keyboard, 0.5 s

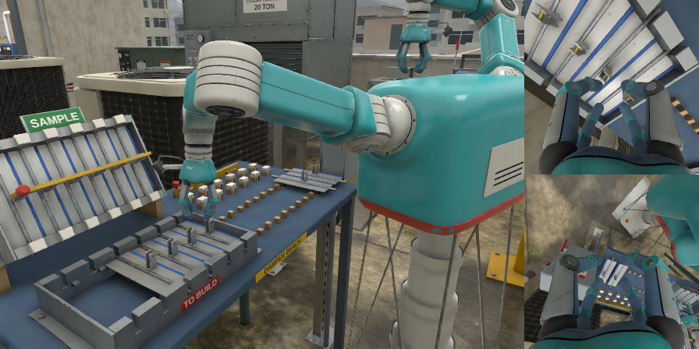R 454 92 1194, -1 100 0, -82 0 -57, 40, tips 0 -27 123, 26 0 123, 0 26 123, -26 0 123. L -153 376 797, -6 99 -11, -83 1 56, 39, tips 0 26 123, 26 0 123, 0 -26 123, -26 0 123. Base. Camera 488, 0 34 94, 100 1 0

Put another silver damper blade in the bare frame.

L> d68 r1 w99 i2 l1 index 1 0 1
